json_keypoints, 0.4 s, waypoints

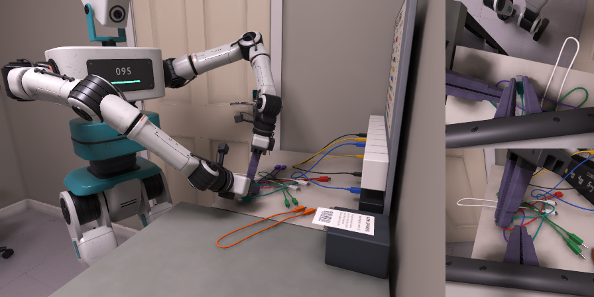R 454 243 817, -12 87 -47, 99 14 0, 2. L 409 267 825, -20 -17 -97, -64 77 0, 15. Base. Camera 1013 -391 1193, -71 64 -27, 68 73 -4
{"right": {"points": [468.6, 138.1, 873.4, 442.8, 241.4, 816.9, 464.7, 244.6, 817.0]}, "left": {"points": [432.3, 287.1, 940.8, 397.6, 280.5, 824.9, 420.0, 253.7, 824.9]}, "base": [0.0, 0.0, 0.000]}

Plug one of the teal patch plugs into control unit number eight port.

{"right": {"points": [468.7, 138.1, 873.2, 443.9, 241.6, 816.7, 463.7, 244.4, 816.7]}, "left": {"points": [440.0, 294.4, 940.9, 409.7, 286.9, 824.6, 420.7, 270.0, 824.6]}}
